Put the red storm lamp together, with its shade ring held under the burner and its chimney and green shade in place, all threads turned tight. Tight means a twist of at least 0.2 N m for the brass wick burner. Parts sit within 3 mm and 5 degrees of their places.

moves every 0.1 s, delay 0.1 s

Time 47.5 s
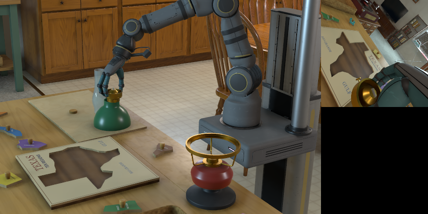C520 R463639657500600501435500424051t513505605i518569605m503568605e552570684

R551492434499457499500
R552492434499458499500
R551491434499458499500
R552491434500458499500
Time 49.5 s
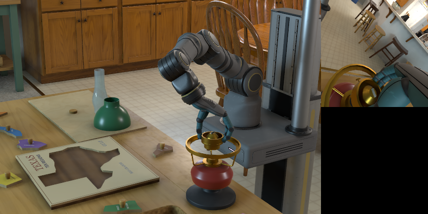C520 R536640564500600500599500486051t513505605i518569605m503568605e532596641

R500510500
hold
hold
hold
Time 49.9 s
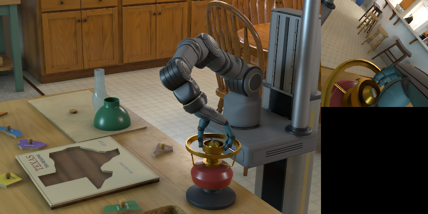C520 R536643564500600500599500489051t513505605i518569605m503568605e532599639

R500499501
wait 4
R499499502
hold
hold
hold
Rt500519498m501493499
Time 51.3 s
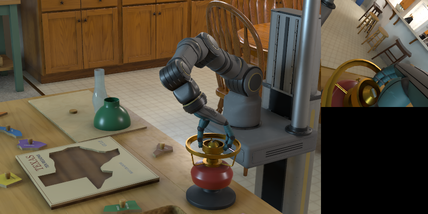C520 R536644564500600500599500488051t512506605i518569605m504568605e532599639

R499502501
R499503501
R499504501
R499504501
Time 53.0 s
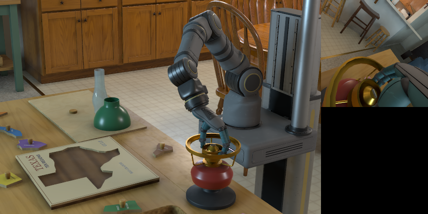C520 R536647564500600501565501424051t511505604i518569605m504568605e536582656

R500501503499564500500
R500500503499560500500
R501500503499556500500
R501500502500553500500
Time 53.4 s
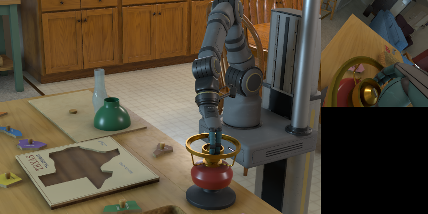C520 R536647564500600501489501401051t512507604i517570605m503570605e557571661

R502500502500552500500t504517499i500486499m501491499
R502499501500556501500
R501499501499561501500
R501500500499566502500
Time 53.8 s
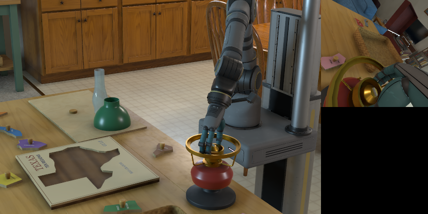C520 R536647565501600501441502420051t513508605i517572605m503571605e563571659

R501500500499568502500
R502499500500568501500
R502499500500567501500
R502500500500561500500
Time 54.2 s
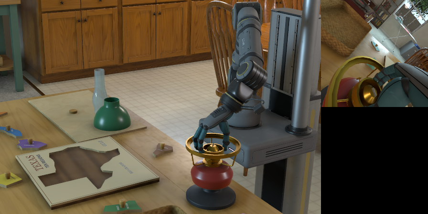C520 R535647565501600500402501482051t513507605i517571605m504570605e566575647

R502500500500552501500
R502500500500535500500
hold
hold
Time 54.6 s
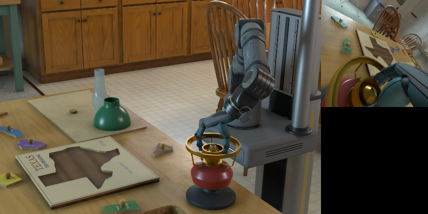C520 R535647565500600500409500542051t513507605i517571605m504569605e566585633

hold
Rt501518499
R502499499500500500500
hold
hold
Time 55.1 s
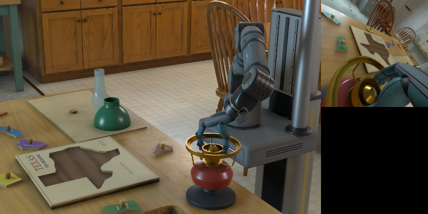C520 R536647565500600500412500548051t514507605i517571605m504570605e566587632

hold
R501499499500499500500t500510499i500492499m500495499
R500499499500497500500t500501500i500499500m500499500
R500499499500490500500t500499500i500501500m500501500
R500499499500480500500t500498500i500501500m500501500
R500499499500463500500t500498500i500501500m500502500
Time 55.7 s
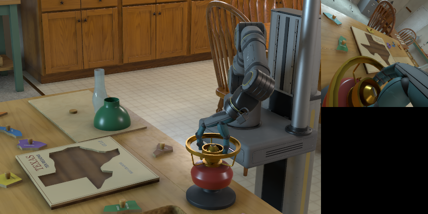C520 R536647565500600500411500545054t513506605i517573605m503571606e566586632

R500499500500448499500t500497500i500502500m501502500
R500499501500438499500t500496500i500505500m501506500
R500499502500434500500t500497500i500504500
R500499501499432500500
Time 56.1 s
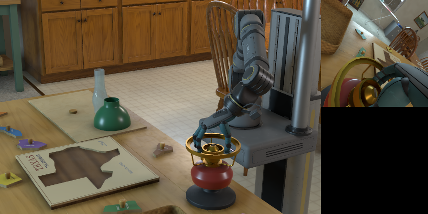C520 R536647564501600501400501496060t513503605i517575605m504575606e566578643

R500499501499433500500m500501499
R500499501499437499500
R499499501499442500500t499500500
R498499500499446500500
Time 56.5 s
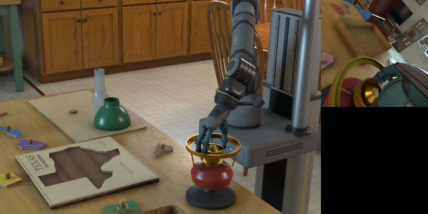C520 R536647564501600501431501428064t513501605i517578605m504578605e564571657

R497498500499448500500
R497498499499448499500e463507505
R498498499499444499500
R498497499499439498500
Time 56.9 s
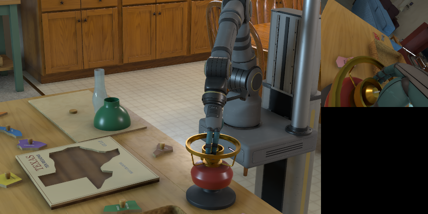C520 R536647565499600502485502401064t513501605i517578605m504578605e558571660

R499496499499435498500
R499496499499433497500
R499497500499432497500
R498499501500432498500
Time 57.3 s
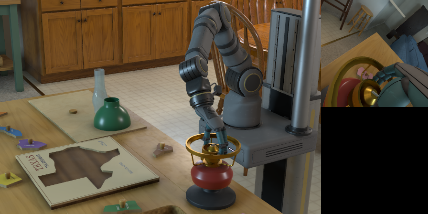C520 R536647564498600501553502415064t513501605i517578605m504578605e540579658

R497500501500438498500i501500500
R498501502501447498500
R498501502501464499500
R499501502501480499500
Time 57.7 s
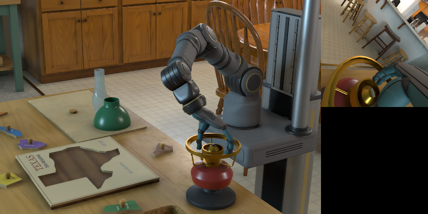C520 R536646564499600499596501472064t513501605i518578605m504578605e530595644

hold
hold
hold
hold
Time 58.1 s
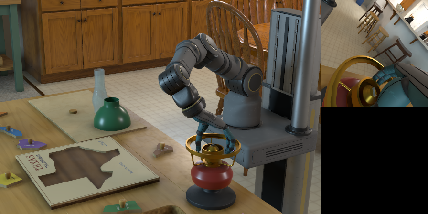C520 R536647564500600500599500489064t513501605i518578605m504578605e531599639

R500499501500501500500t500502499i500495500m500495500
Ri500494500
R500499501500501500500t500503499i500494500m500495500
R499499501500501500500t500506500i500494500m500495500
Rt500507500i500494500m500495500
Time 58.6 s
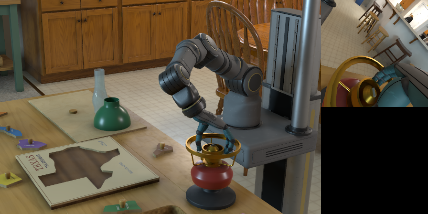C520 R536647564500600500599500488057t513503604i518572605m504573605e531599640

R499499501500502500500t500501500i499500500m500495500
R500499501500504500500t500504500i499498500m499500500
R500499501500508500500t501512500i499493500m500498500
R499499501500518500500t501520499i500488500m500495500
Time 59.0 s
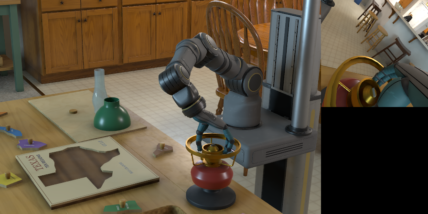C520 R536647564500600500599500486054t512505604i518572605m504570605e530599640

R499499500500529500500t502522498i500486499m500494499
R500499500500543500500m500493499
R500499501500554500500i499486498
R500500501499561500500m500494499
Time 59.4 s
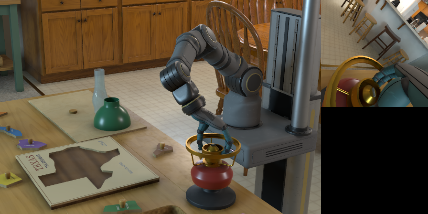C520 R536646564500600501591501459051t512507604i518570606m504570605e530592647

R500500501499564500500
R500500501499565500500
R500500501500565500500
R500500501500561500500
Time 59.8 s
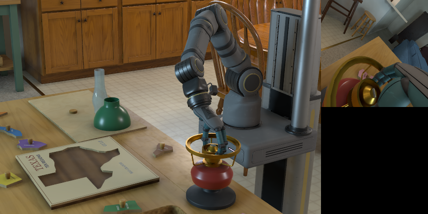C520 R536647564500600501542501409051t511506604i518570605m503570605e542578659

R500500501500557500500
R500499501499553500500
R501499501499552500500
R501499500499552501500t505521498
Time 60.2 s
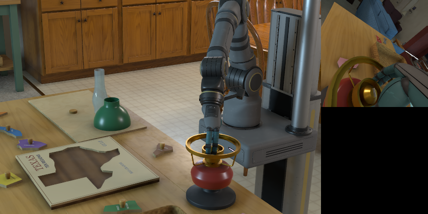C520 R535647564501600501476501403051t511507604i518571605m503570605e558571660

R501499500500556501500
R500499500500561502500
R500499499500564502500
R500499499500565502500
